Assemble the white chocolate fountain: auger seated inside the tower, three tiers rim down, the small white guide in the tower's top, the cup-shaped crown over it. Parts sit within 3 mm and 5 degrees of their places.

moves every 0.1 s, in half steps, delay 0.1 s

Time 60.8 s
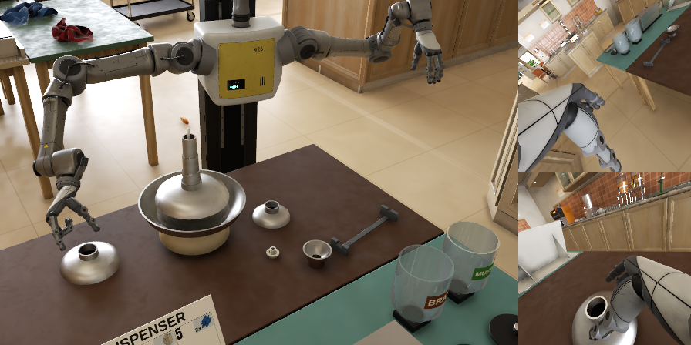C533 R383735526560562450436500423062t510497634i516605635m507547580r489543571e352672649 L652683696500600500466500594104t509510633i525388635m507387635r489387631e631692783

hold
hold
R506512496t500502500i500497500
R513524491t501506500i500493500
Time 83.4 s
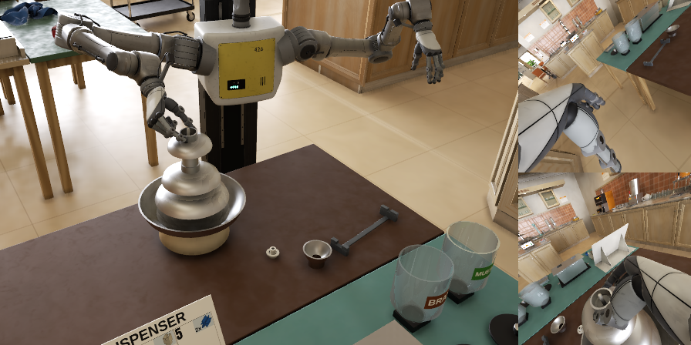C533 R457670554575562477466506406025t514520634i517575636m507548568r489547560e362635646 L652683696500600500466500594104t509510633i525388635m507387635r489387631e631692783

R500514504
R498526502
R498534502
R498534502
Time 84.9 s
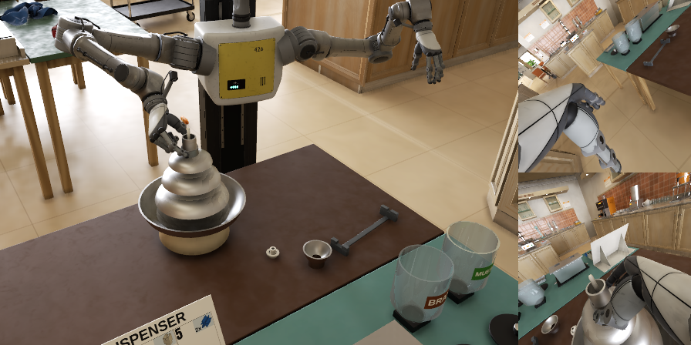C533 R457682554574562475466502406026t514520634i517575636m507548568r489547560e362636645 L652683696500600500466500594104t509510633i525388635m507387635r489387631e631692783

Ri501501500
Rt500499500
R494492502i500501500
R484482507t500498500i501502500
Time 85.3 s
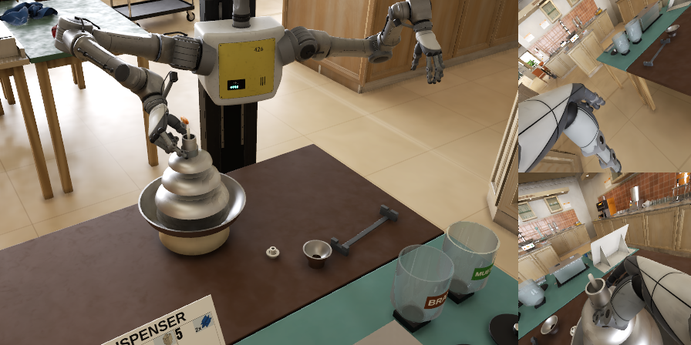C533 R457682554574562474466501406029t513518634i517578636m507548568r489547560e362637645 L652683696500600500466500594104t509510633i525388635m507387635r489387631e631692783

R469468512t499495500i500508500m500499504r500499503
R457458517t499492500i500510500m500499506r500499506
R449446520500502500500t499494500i499509500m500500506r500499506
R451436519t500498500m500500507r500499506
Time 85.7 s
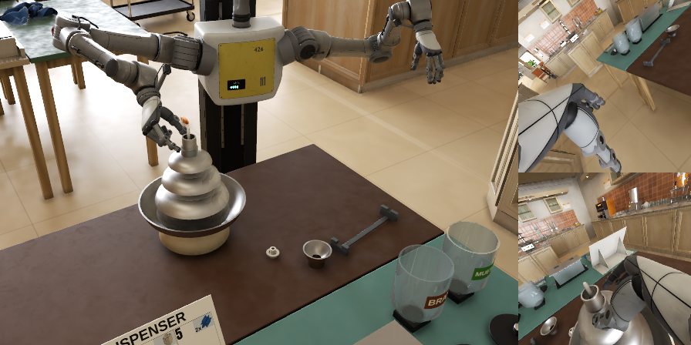C533 R451676556574562474466501406037t512513634i517585636m507547571r489546563e358637651 L652683696500600500466500594104t509510633i525388635m507387635r489387631e631692783

R471432516502504500500t500501500m500500506r500499505
R499434510502506502500m500500505r500498504
R536440502502512504500
R566448493504518504500e546458445
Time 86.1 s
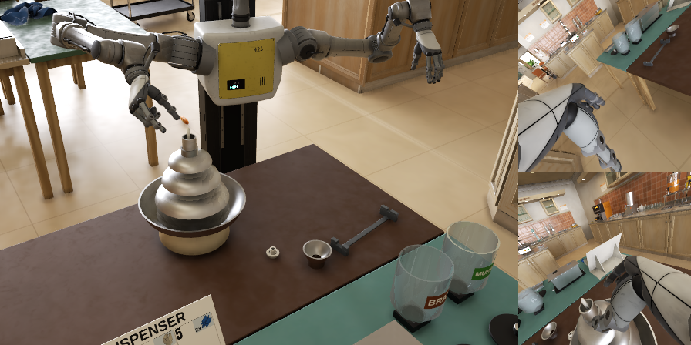C533 R445662559573563472463502407041t512511634i517589636m507547579r489544570e355637657 L652683696500600500466500594104t509510633i525388635m507387635r489387631e631692783

R587462486506520506500
R601476483506522506500
R607492481504524506500
R607504479504526506500e615446418
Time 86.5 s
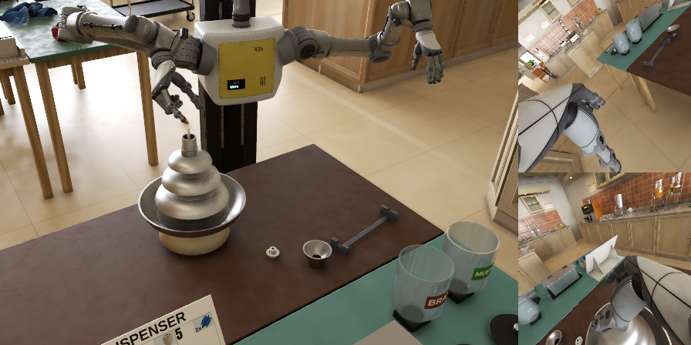C533 R462654556566567465450504413040t512512634i517590636m507547580r489543571e369627642 L652683696500600500466500594104t509510633i525388635m507387635r489387631e631692783

R605516479504526506500e625452425
R603526479504524506500e630464431
R599538477504524506500
R593550478504526506500
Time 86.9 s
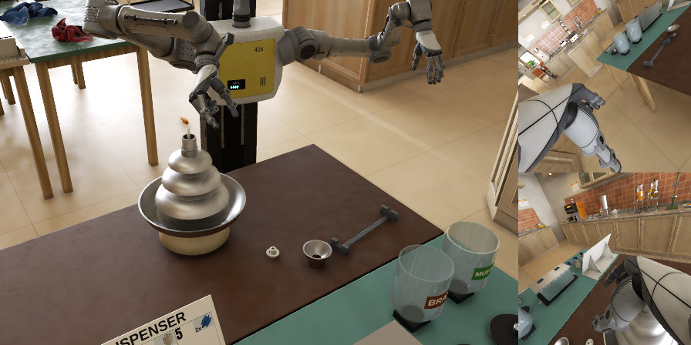C533 R484658551556571457435505424040t512512634i517590636m507547580r489543571e394618627 L652683696500600500466500594104t509510633i525388635m507387635r489387631e631692783

R585560478504526506500
R579566479504524506500
R571574481506524506500
R561582484506524506500
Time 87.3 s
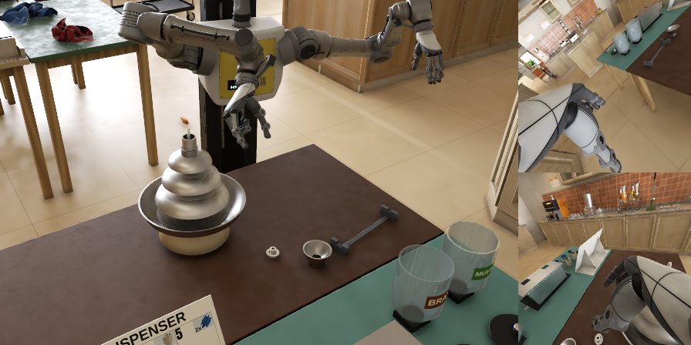C533 R503670545544575451422505438040t512512634i517590636m507547580r489543571e422618615 L652684696500600500466500594104t509510633i525388635m507387635r489387631e631692783

R549588485504522506500
R541594485504522506500
R531598486504524506500
R521600489504524504500
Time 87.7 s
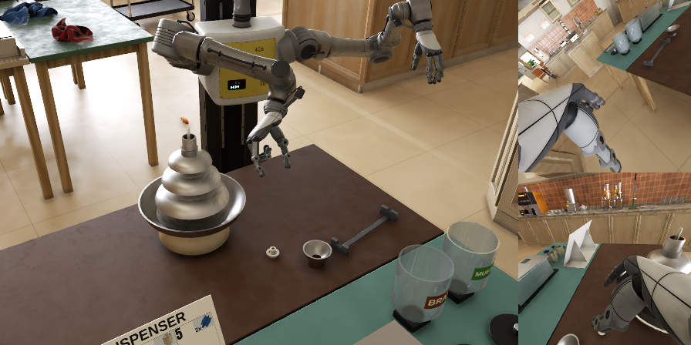C533 R515690541531580448412504453040t512512634i517590636m507547580r489543571e445628609 L652683696500600500466500594104t509510633i525388635m507387635r489387631e631692783

R511602491504522504500
R501602492504522506500
R496602494504522506500
R490600495504520504500
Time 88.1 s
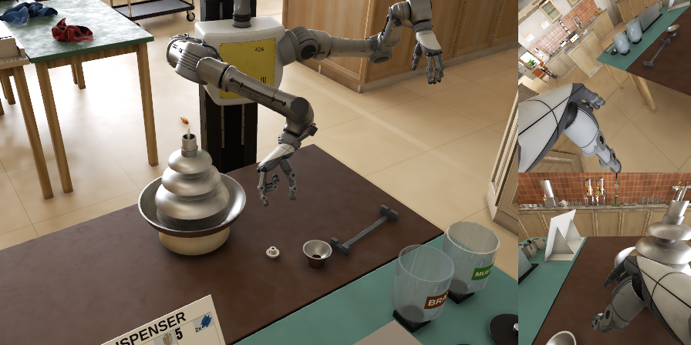C533 R518713539518583447405502470040t512512634i517590636m507547580r489543571e460644606 L652683696500600500466500594104t509510633i525388635m507387635r489387631e631692783

R484592495502516502500
R482580497502510502500
R484560499
R488540499
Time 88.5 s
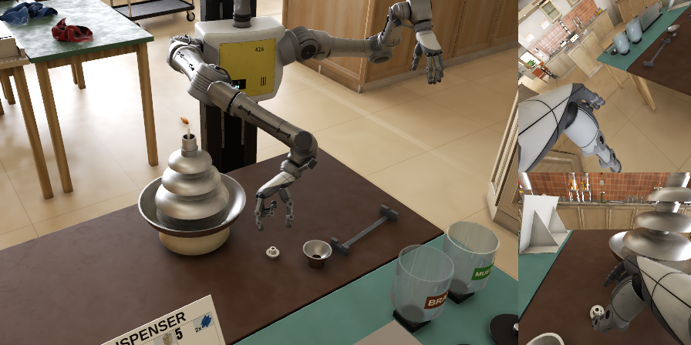C533 R515734537509585448402500482040t512512634i517590636m507547580r489543571e467659605 L652683696500600500466500594104t509510633i525388635m507387635r489387631e631692783

R492520499
R496506500
hold
hold
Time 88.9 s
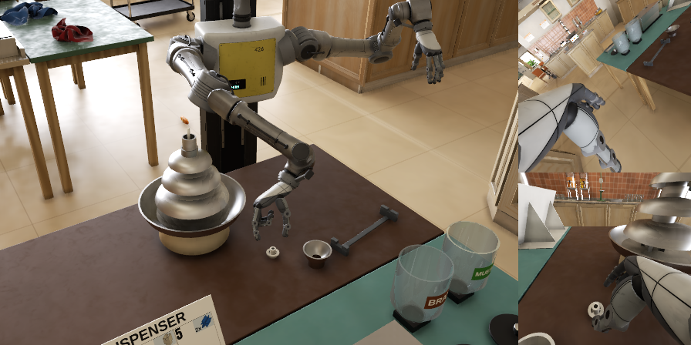C533 R514740537509585448402500482040t512512634i517590636m507547580r489543571e467662605 L652683696500600500466500594104t509510633i525388635m507387635r489387631e631692783

R496498500
hold
hold
hold
R498512496t500501500i499498500
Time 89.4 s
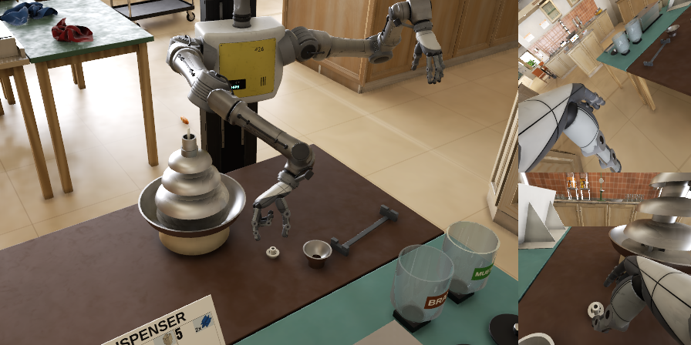C533 R514740537509585448402500482040t512512634i517590636m507547580r489543571e467662605 L652683696500600500466500594104t509510633i525388635m507387635r489387631e631692783

R497526492t501505500i500494500
R499534488t501508500i499491500
R499534488t502509500i500490499
R497530490t501508500i500490499
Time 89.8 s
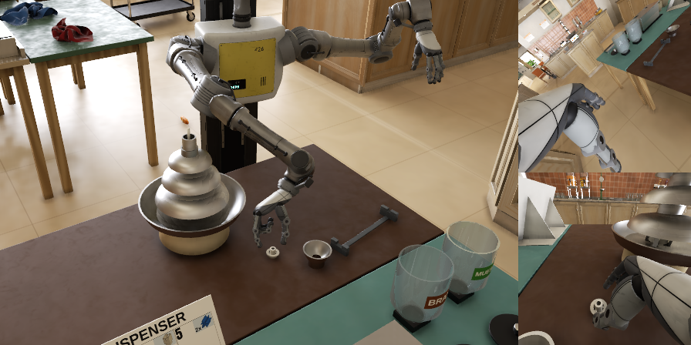C533 R514746534509585448402500482031t513517634i516582636m507547580r489543571e469667606 L652683696500600500466500594104t509510633i525388635m507387635r489387631e631692783

R498520494t501507500i500489500
R498508498t501508500i500489500
Rt502509500i501489500
Rt502510500i501494500
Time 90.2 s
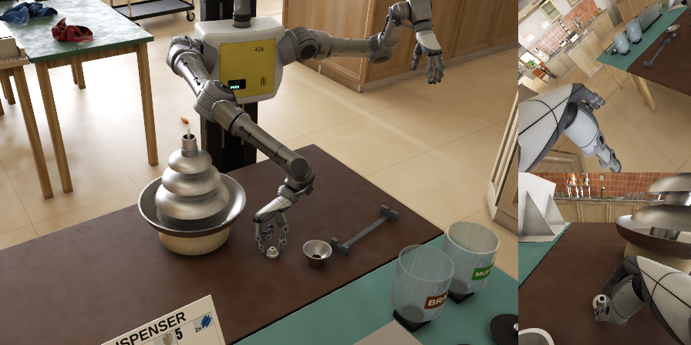C533 R514750533509585448402500482015t515527634i516569636m507547580r489543571e471671606 L652683696500600500466500594104t509510633i525388635m507387635r489387631e631692783

Rt502511500i501495500
Rt500501499i501496499
R498498500500502500500t500505497i501490496m500500498r500501498
R498494500t500505497m500500496r500500497
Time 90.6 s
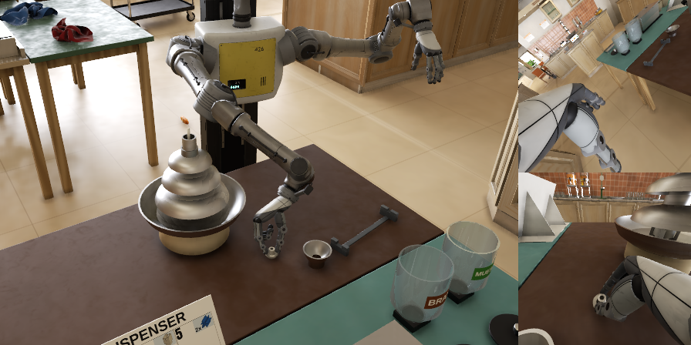C533 R514750533509585448402500482008t516532634i517566636m507547580r489543571e471671606 L652683696500600500466500594104t509510633i525388635m507387635r489387631e631692783

R498484502t500505499i501493498r500500497
R498468502m500500497r500500497
R496454502m500500497r500500497
R498448502t500506498m500500497r500500497
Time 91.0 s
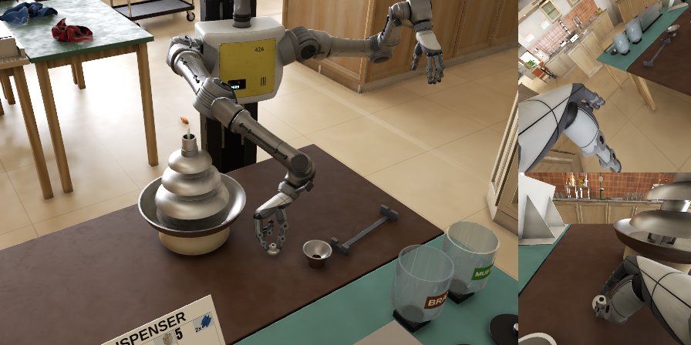C533 R514746533509585448401500483009t515530634i517564635m507548575r489544567e470669606 L652683696500600500466500594104t509510633i525388635m507387635r489387631e631692783

R498450502t500506498m500500497r500501497
R498462500t500506498m500500497r500501497
R498480500
Rt500506499m500500497r500501498
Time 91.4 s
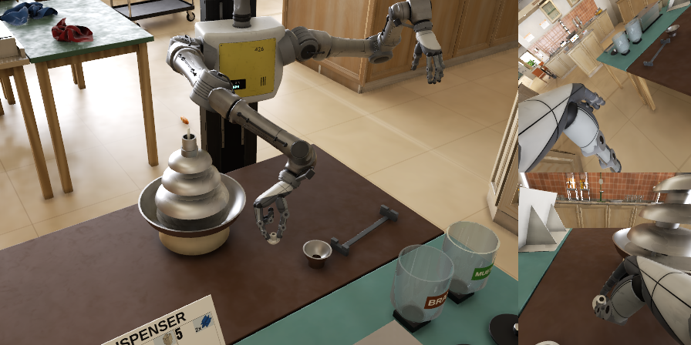C533 R514737533509585448401500483010t515530634i517564635m507548572r489544563e468662606 L652683696500600500466500594104t509510633i525388635m507387635r489387631e631692783

hold
hold
R502492500
R510484497
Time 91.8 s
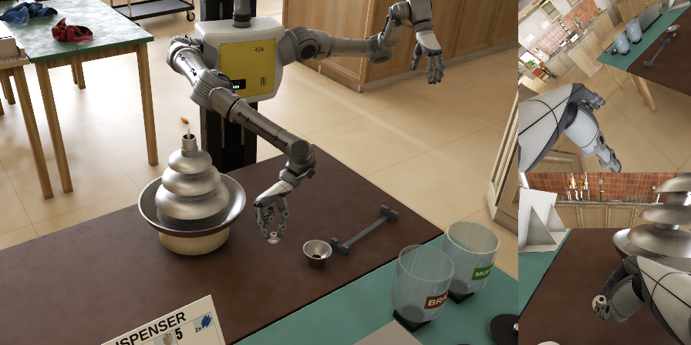C533 R514736533509585448401500483010t515530634i517564635m507548569r489545562e468662606 L652683696500600500466500594104t509510633i525388635m507387635r489387631e631692783

R514466493500498500500
R511448489500492500500
R497426488500484498500
R481408489500474498500
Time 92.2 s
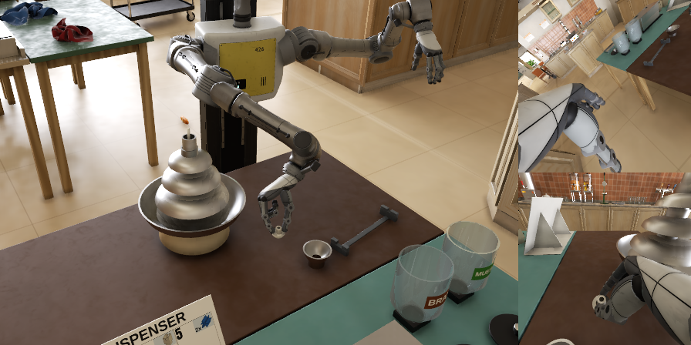C533 R517728531511585448402500479010t515530634i517564635m507548569r489545561e470659606 L652684696500600500466500594104t509510633i525388635m507387635r489387631e631692783

R463398492500468500500t501507498r500501499
R454396495500464500500t501509498i501492497m500501499
R448398500502462500500t501511497i501490496
R444402504502462500500t501513497i502488496
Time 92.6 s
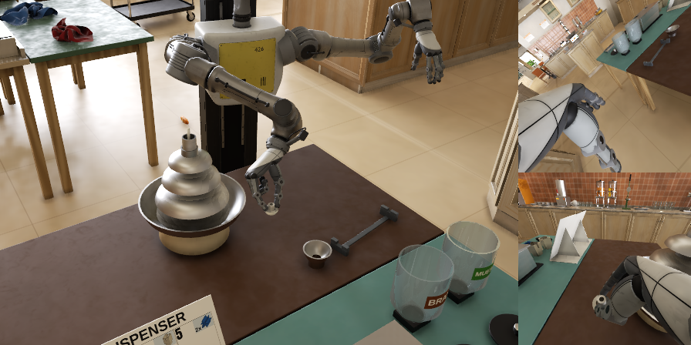C533 R510706529524585452411500455010t515530634i517564635m507549569r489546561e452642605 L652683696500600500466500594104t509510633i525388635m507387635r489387631e631692783

R438404508500462500500t501514496i502486495e389438522
R435408511500462500500t501516495i502485494e388448528
R431410515502462500500t501516495e384464532
R429412519502462498500t501516495e384474538
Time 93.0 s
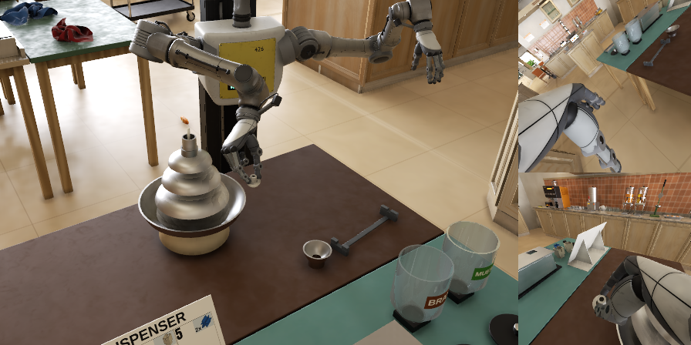C533 R497685531536585461427499431010t515530634i517564635m507549568r489546561e427628610 L652683696500600500466500594104t509510633i525388635m507387635r489387631e631692783

R425416523502460498500t501516496
R424418527500460500500t501516496
R420424532500462500500t501516496
R420430536502462498500t501516495
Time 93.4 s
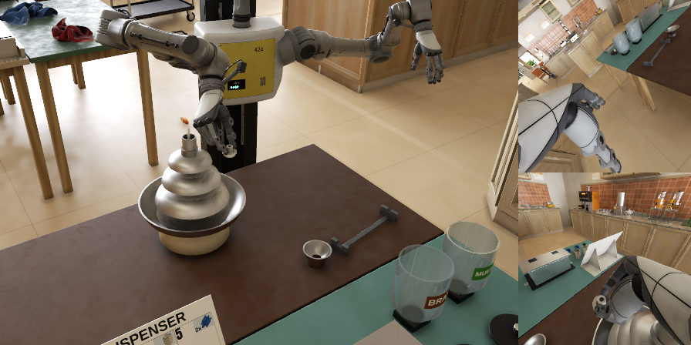C533 R482667537545585473451499413010t515530634i517564635m507549568r489546561e401623619 L652683696500600500466500594104t509510633i525388635m507387635r489387631e631692783

R417438542502462498500t501516495
R417450546502464500500t501516495
R427466547502472500500t501516496
R439482544502480498500t501516496
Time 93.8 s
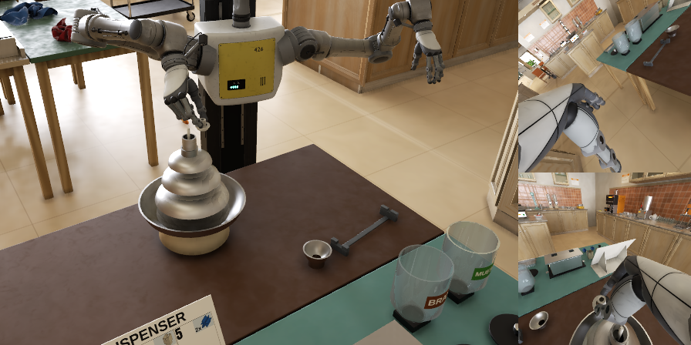C533 R465655547551585486475499403010t515530634i517564635m507549568r489546561e380626631 L652683696500600500466500594104t509510633i525388635m507387635r489387631e631692783

R456500533502488498500t501516496
R475510520t501516495
R489512509t501514496i502487496m499500499
Rt500508498i501493498
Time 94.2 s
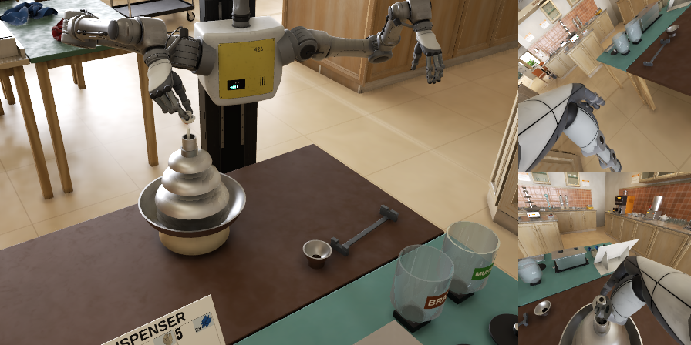C533 R457655553552585490483499402010t515530634i517564635m507549568r489546561e370630639 L652683696500600500466500594104t509510633i525388635m507387635r489387631e631692783

R498502502t500506498i501494498
Rt500506498m500500501
Rt500506499
Rt500507499
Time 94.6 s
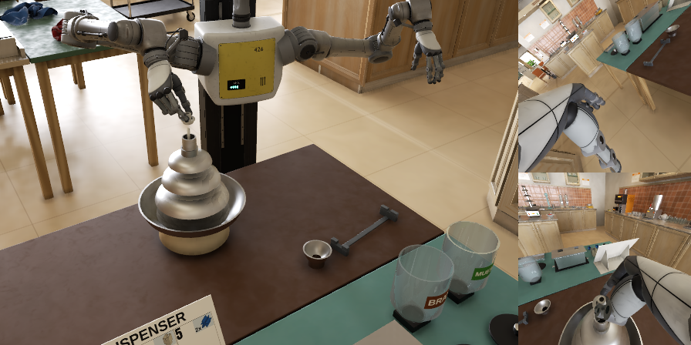C533 R457656553552585491483500402010t515530634i517564635m507549568r489546561e370630639 L652683696500600500466500594104t509510633i525388635m507387635r489387631e631692783

hold
R498506502
R498512502
R498514502
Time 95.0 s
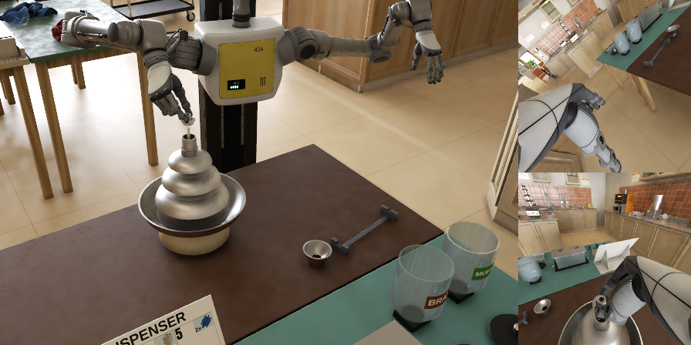C533 R457657553552585491483500402010t515530634i517564635m507549568r489546561e370631639 L652683696500600500466500594104t509510633i525388635m507387635r489387631e631692783

R498514502
R498516502
R498518502
R498520502
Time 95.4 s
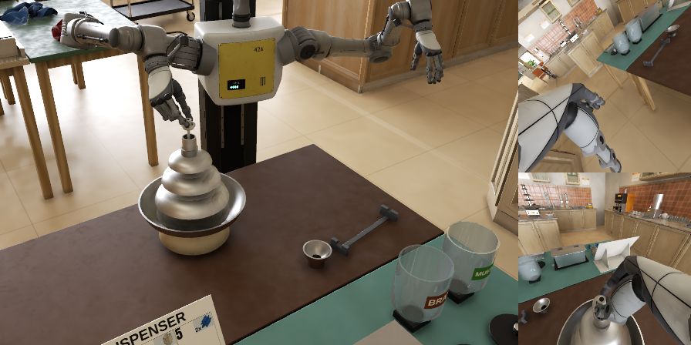C533 R457661553552585491483500402010t515530634i517564635m507549568r489546561e369631639 L652683696500600500466500594104t509510633i525388635m507387635r489387631e631692783

R498520502e502498500
R498518502
R498514502
R498512502
